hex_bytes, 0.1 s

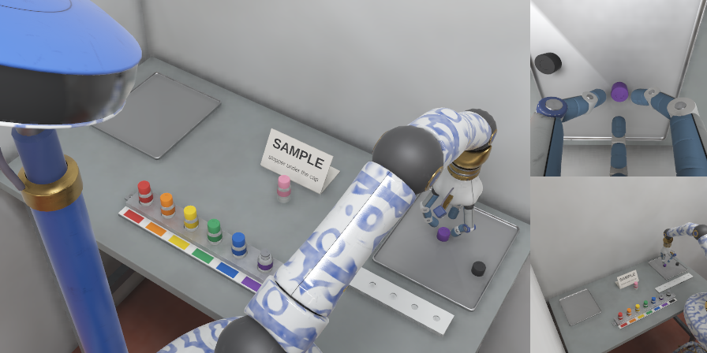R 364 1080 908, 0 100 0, -44 0 90, 34, tips 0 -25 146, 22 13 146, -22 13 146. Base. Camera 1134, 0 72 69, 100 0 0

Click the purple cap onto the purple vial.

7F280C86D800800800C13800800800800800800800800800800800800
